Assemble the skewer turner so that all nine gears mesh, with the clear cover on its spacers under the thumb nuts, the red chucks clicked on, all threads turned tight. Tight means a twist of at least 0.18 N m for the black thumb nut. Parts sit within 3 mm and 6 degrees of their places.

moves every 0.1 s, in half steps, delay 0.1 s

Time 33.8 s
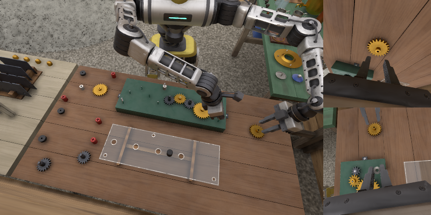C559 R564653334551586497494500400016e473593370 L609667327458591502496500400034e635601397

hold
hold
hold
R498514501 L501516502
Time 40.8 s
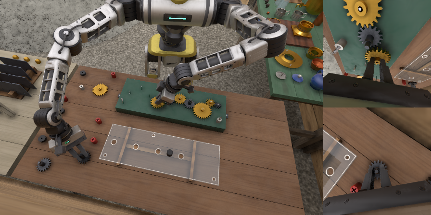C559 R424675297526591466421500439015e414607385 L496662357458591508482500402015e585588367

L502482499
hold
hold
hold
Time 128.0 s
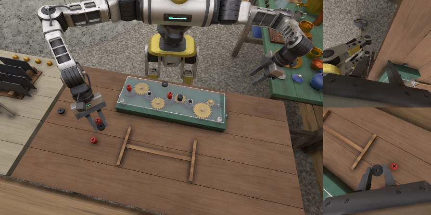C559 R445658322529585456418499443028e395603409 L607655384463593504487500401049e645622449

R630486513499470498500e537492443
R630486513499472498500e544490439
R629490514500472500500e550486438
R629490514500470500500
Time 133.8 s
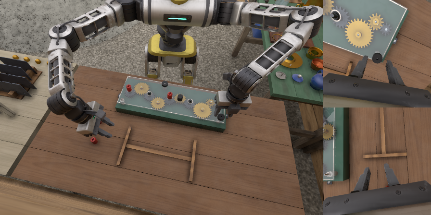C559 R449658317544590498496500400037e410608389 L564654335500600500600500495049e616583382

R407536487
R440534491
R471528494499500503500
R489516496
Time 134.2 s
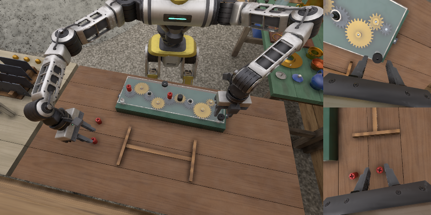C559 R432665315543590498496500400037e411611388 L563654335500600500600500495049e616583382

hold
hold
hold
R502518499 L500510500500498500500
R501536497503500501500 L500522500
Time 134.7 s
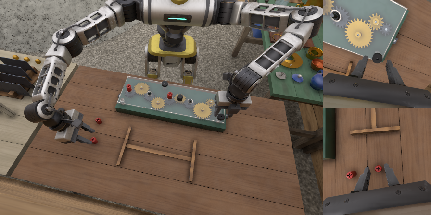C559 R431666315542591498496499400037e411612388 L564654335500600500600500495049e616583382

R502542499 L500526500
R502538499 L500524500
R498530501 L501518502
R500518500 L500510500
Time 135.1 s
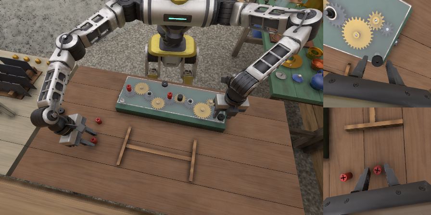C559 R431675314542591499496501400037e413615386 L564659335500600500600500496049e616585381

R500508500
R500502500500500500463 L500502500500500500460
L500500500500500500460
L500500500500500500460
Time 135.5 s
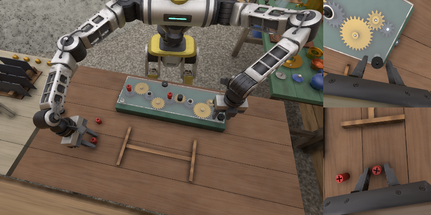C559 R431677314542591499496501400037e414617386 L564661335500600500600500496043e616585381

L500500500500500500490
L500500500500500500490
L500500500500500500490
hold
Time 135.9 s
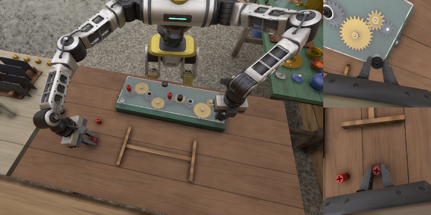C559 R431677314542591499496501400021e414617386 L564661335500600500600500496028e616585381

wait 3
R503482501 L500500500500546500500e500496500
R507464506 L500500500500592500500
R528452526498498501500 L500500500500604500500
R553448550500494500500e452470547 L500500500500604500500
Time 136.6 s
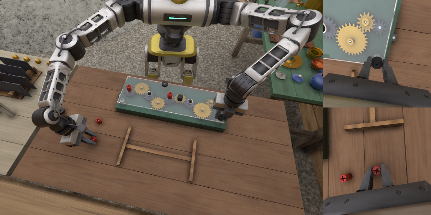C559 R432673315542591499496500400021e412614387 L564661335500600500593500463028e616586381

R569450567500494500500e453468547 L500500500500606500500
R582458574501494497500 L500500500500608500500e504510500
R586464579501492497500 L498500501500608500500
R586468579502492499500 L498500501500608500500
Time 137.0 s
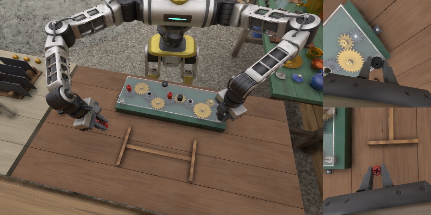C559 R446663328542591500500500400021e403608397 L564661335500600500537500407028e617588381

R587474580502492499500 L498500501500608500500
R587476580499492498500 L498500501500610500500e503504501
R588478582499492498500 L498500501500610500500
R587482580502492499500 L498500501500608500500
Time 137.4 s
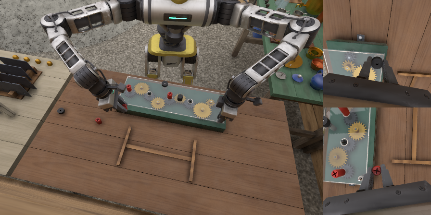C559 R466657346542591502506499400021e399605402 L564661335500600500456500410028e618590381

R584488575502492499500 L498500501500608500500
R575496569499492498500 L498500501500610500500e499506498
R554504552 L498500501500610500500
R532510529502496499500 L499500503500608500500
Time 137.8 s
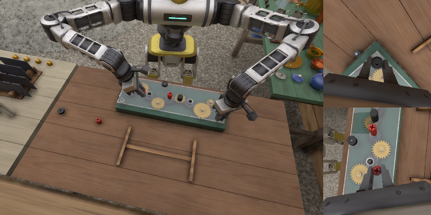C559 R484654363542591504512499401021e400604400 L564661335500600500404500472028e618592380

R515508513502498499500 L499500503500608500500e503504501
L501500502500604500500
L501500502500568500500
hold
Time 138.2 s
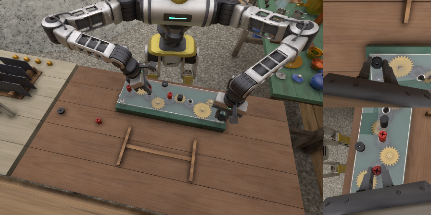C559 R488655367542591505514500401021e402605398 L564661335500600500414500551028e619594380

L501500502500504500500
hold
hold
R499506498 L501500502500496500512
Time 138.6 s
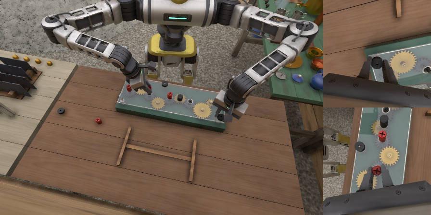C559 R488655367542591505513500401021e402605399 L564661335500600500420500560028e619594380

R499514498 L501500502500486500500
R500520500 L500500500500446500500
R500522500 L499500498500406500500e495490498
R502520499 L500500500500388500500
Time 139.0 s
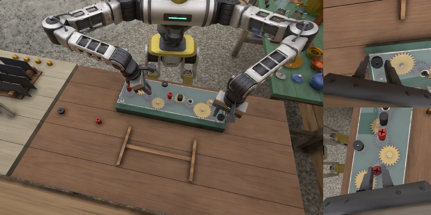C559 R488658367542591505513500401021e402606398 L564661335500600500410500544040e619594381

R503518501 L500500500500384500500
R503522501 L500500500500384500500
R505526502 L501502497500386500500e496488500
R504526500 L501502497500386500500
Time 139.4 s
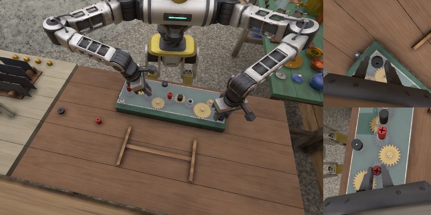C559 R488660367542590505513499401021e402607398 L564661336500600500408500460040e618592380

R504524500 L501500497501384502500
R503516501 L501500497501384502500
R500506500 L501500497500384500500e496488500
R500500500 L499500498500386500500
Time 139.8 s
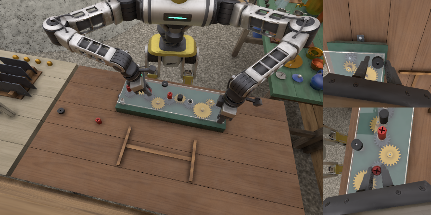C559 R488660367542590505513499401021e402607398 L564661336500600500473500404040e618591381

R500494500501500502500 L498500501500394500500
R500492500 L500500500500434500500
L500500500500476500500
hold
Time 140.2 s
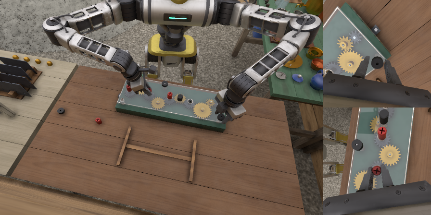C559 R488659367541591506514500401021e402606398 L564661335500600500543500410040e617589381

hold
hold
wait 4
R500504500
R500506500500500500512
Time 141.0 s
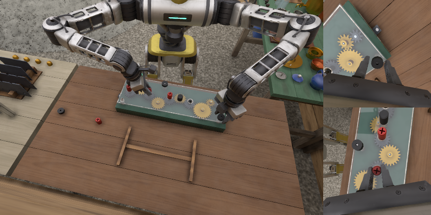C559 R488659367542591506514500401021e402606398 L564661335500600500545500411040e617589381

hold
hold
hold
R500498500 L501500502500492500500
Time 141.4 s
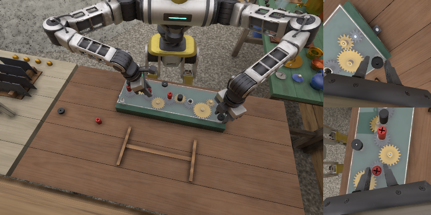C559 R488660367542591506513500401033e402606398 L564661335500600500545500411040e617589381

R500484500 L501500502500452500500e496488502
R493468499 L500500500500408500500
R462458494500502504500 L499500498500390500500
R426460489500506509516 L500500500500386500500
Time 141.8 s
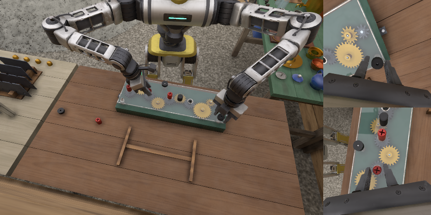C559 R488656366542591506513500401033e402605399 L564661335500600500574500432040e617587381

R399474484499508512500 L498500501500384500500e494484501
R384492480498508514500 L498500501500384500500
R378500481499508516500 L500500500500384500500
R378504481499508516500 L500500500500384500500
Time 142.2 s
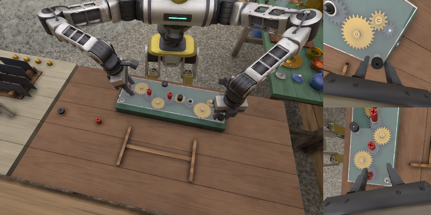C559 R467650363534594502508500400049e395603410 L564661336500600500599500514040e615584381

R378508481499508516500 L500500500500386500500
R378512481501508515500e488498539 L500500500500386500500e500502500
R378512481501508515500 L500500500500384500500
R378514481499508516500 L502500499500384500500
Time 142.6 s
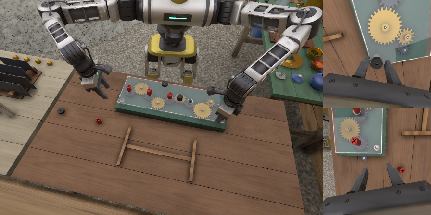C559 R439652359523597501502500400049e391604421 L564661336500600500552500585040e615583381

R379518482501508517500 L500500500500386500500
R380520480501510517500 L500500500500394500500
R381524479501508515500 L500500500500434500500
R383530483501508515500 L500500500500478500460
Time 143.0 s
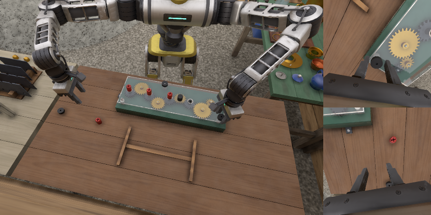C559 R412655355512599500495500400049e389605425 L564661335500600499470501595040e614581381

R393538485501508515500
R411542485500506513500 L499500503502512499500
R442540490500504509500 L499500503502552499500e499502498
R472532493 L499500503500590500500
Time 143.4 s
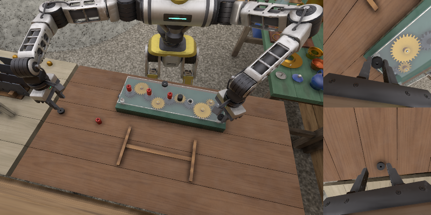C559 R389663351502600500490501401049e390606423 L564661335500600499464501593028e614581381

R491518495499500503500 L499500503500610500500
L499500503502616499500
L499500503502618499500e504510498
L499500503502610499500
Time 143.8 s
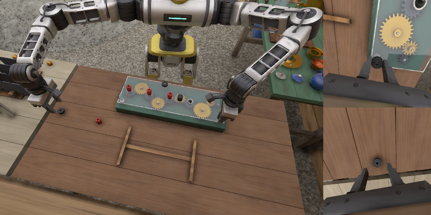C559 R385667350500600500489500401049e390607422 L564661335500600499538501592028e615584381

L499500503502570499500
hold
hold
hold
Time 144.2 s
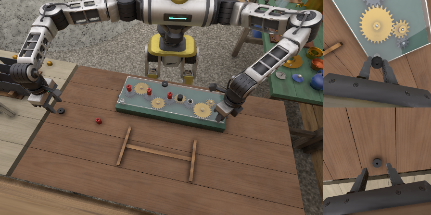C559 R385667350500600500489500401049e390607422 L564661335500600499579500561028e616585381

R498518501 L499500503502550499500
R498536501 L499500503502600499500
R500544500 L499500503502616499500e504512498
R500542500 L499500503500618500500
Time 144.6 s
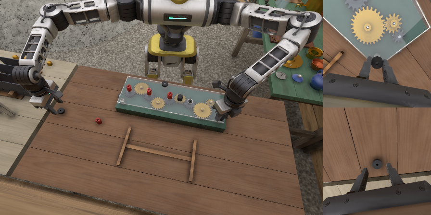C559 R385671351500600500489500401049e390608422 L564661335500600500596500529028e617587381

R500530500 L499500503500618500500
R501518502 L499500503501618497500e499504498
R501508502 L499500503499618498500
R498502501499500498460 L499500503500618500500
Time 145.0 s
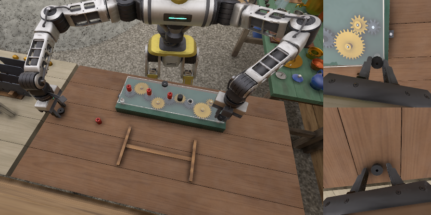C559 R385678350500600500489500401049e390609421 L564661335500600500583500444028e617589381

R498500501499500498460 L501502502500618500500
R500500500500500500460 L501502502500618500500e502508499
L501502502500618500500
R500500500 L501502502500618500500
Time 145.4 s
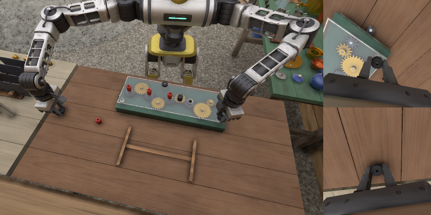C559 R385678351500600500489500401028e390610421 L564661335500600500509500400028e618591380

L501502502500616500500e503506501
R501496502e498492501 L501502502500616500500
R503482501500498500500 L501502502500616500500
R513462500500492500500 L501502502500616500500
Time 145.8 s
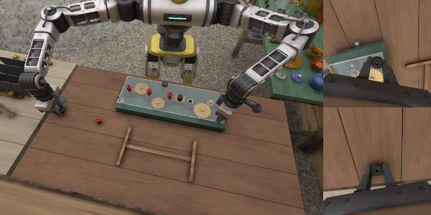C559 R385678351500600500489500401028e390609421 L564661335500600500428500430028e618592380

R551448505500468500500 L501502502500616500500
R588442509500442500500 L501502502500616500500e503506501
R612446511500428500500 L501502502500616500500
R623454512500420500500 L501502502500608500500
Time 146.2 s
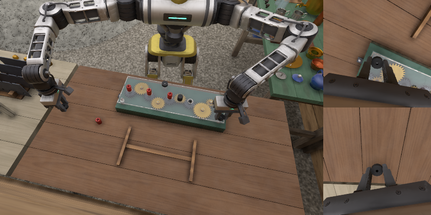C559 R396668352500600500513500401028e390607423 L564661335500600500401500512028e619594380

R630462513502416499500 L499502503500568500500
R632466512502414499500e513486463
R632472512502414499500e517484452 Le501494502
R630476513501414497500e523486442
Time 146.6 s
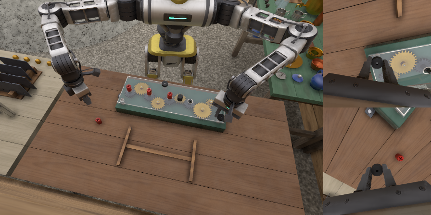C559 R424659354500600500570500428028e391604419 L564661335500600500420500560028e619596380

R623484512501418497500 L499502503500500500500
R612490511500428500500
R579500509500450500500
R546506504499470498500
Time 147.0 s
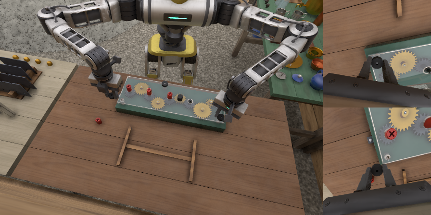C559 R451655357500600500598500482028e397602405 L564661335500600500420500560028e619595380

R519506502
R504502500
R500500500500500500500
hold
L499502503500498500512
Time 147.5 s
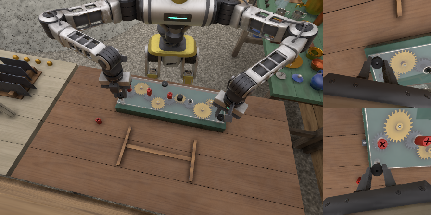C559 R457656358500600500600500496028e400602402 L564661335500600500420500560028e619595380

R500500500502500499500 L499502503500496500500
R501502497 L500500500500488500500
R501506497 L501500497500448500500
R500510500 L501500497498406501500
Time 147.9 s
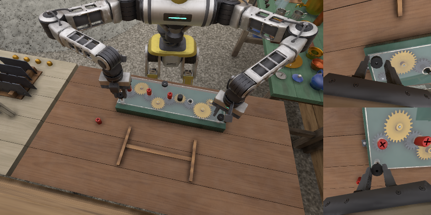C559 R457656358501600500600500496028e400602401 L564662336500600500418500557040e619595380

R500514500 L500500500498388501500
R500516500 L500498500500384500500e498490501
R500516500 L500500500500384500500
R500514500 L500500500500392500500
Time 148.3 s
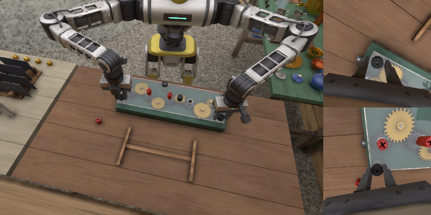C559 R457659357500600501600500496028e400604401 L564662336500600500402500481040e619594380

R500508500 L500500500500434500500
L500500500500478500500
hold
L500500500
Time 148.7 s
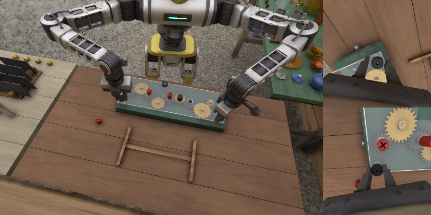C559 R457661357500600500600500496028e400604401 L564661335500600500424500435040e619593380

R500502500500508500500 L500500500500492500500
R500502500500546500500 L500500500500452500500e498492501
R500502500500586500500e502492499 L500500500500408500500
R500502500500606500500 L497498499500388500500
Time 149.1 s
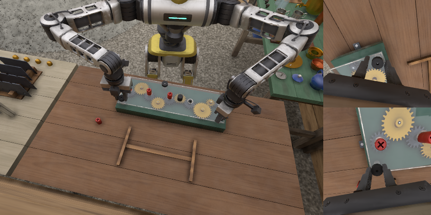C559 R457661357500600500598500481028e400604401 L564662336500600500436500424040e618593380

R500502500500608500500 L500500500500386500500
R500502500500608500500 L500500500500386500500
R500502500500608500500 L500500500498384501500e499488503
R500502500500608500500 L500500500498384501500
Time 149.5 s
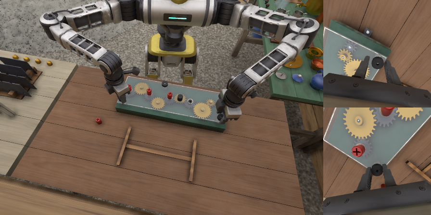C559 R457661357500600500553500416028e400604401 L564661336500600500516500401040e618592380

R500502500500608500500e502494499 L500500500500384500500
R500502500500608500500 L500502500500386500500
R500502500500610500500 L499500498500386500500e496486500
R500502500500610500500 L500498500500384500500
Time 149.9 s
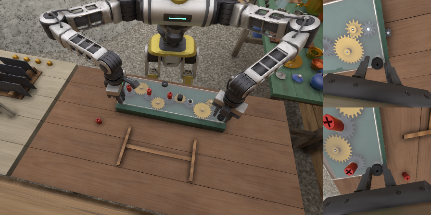C559 R457661358500600500474500403028e400603401 L564662336500600500587500450040e617589381

R500502500500608500500 L500500500500384500500
R500502500500608500500 L500502500500386500500e494486501
R500502500500608500500 L499500498500386500500
R500502500500608500500 L499498498500384500500
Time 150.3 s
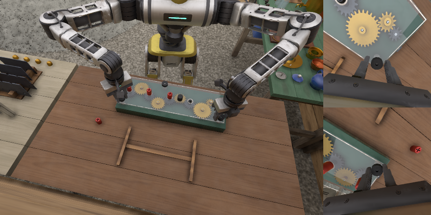C559 R457661358500600500411500454028e400603401 L564662336500600500594500535040e616586381

R499502498500608500500e500496500 L502500499500384500500
R499502498500608500500 L500502500500384500500
R499502498500610500500 L498500501500384500500
R499502498500610500500 L500500500500386500500e492480502
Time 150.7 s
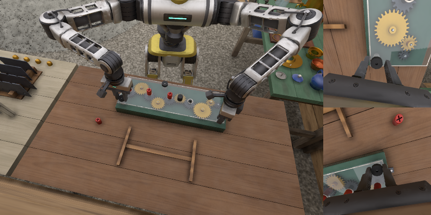C559 R457661358500600500406500534028e400603401 L564662336500600500532500595040e615584381

R499502498500608500500 L500500500500394500500
R499502498500608500500 L499500498500434500500
R499502498500608500500e500496500 L500500500500478500460
R499502498500608500500 L500500500
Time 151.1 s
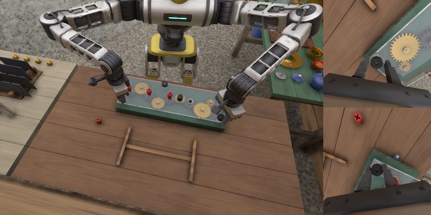C559 R457661358500600500462500593028e400603401 L564661335500600500462500592040e614581381

R500502500500602500500 L498500501500512500500
R500502500500562500500 L499500503500552500500
R500502500500520500512 L499500503500592500500
R500502500500502500500 L499500503502610499500
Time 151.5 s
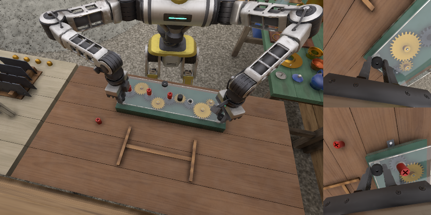C559 R457661357500600500529500596028e400603401 L564661335500600499476501597028e614582381

R500502500500488500500 L499500503502616499500
R500500500500446500500 L499500503500618500500e504508500
R498500501500406500500 L499500503502618499500
R498500501500388500500e502498499 L499500503502618499500
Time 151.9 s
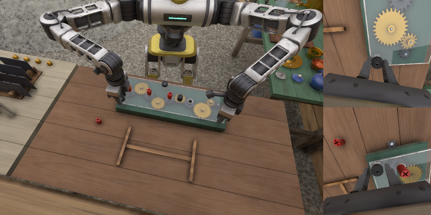C559 R457661357500600500512500599040e400603401 L564661335500600499558501582028e616585381

R500500500500386500500 L499500503500618500500
R500498500500384500500 L499500503500618500500
R500500500500384500500e500500500 L499500503500618500500
R498500501500386500500 L499500503500618500500
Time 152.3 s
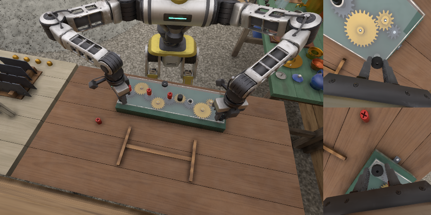C559 R457661357499600500432500574040e400603401 L564662335500600500600500507028e617588381

R498500501500386500500 L499500503500618500500
R500500500500384500500 L499500503500618500500e500506500
R500500500500384500500e502496499 L499500503500618500500
R500498500502384499500 L501500502499618498500
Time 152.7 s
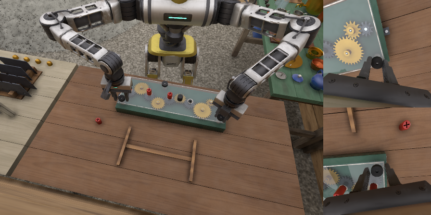C559 R457661357500600500400500495040e400604401 L564662335500600500568500427028e617590380

R500498500502384499500 L501500502499618498500
R501500502499386498500 L501500502500618500500
R500500500499386498500 L501500502500618500500
R500500500500384500500e500496500 L501500502500616500500e503506501
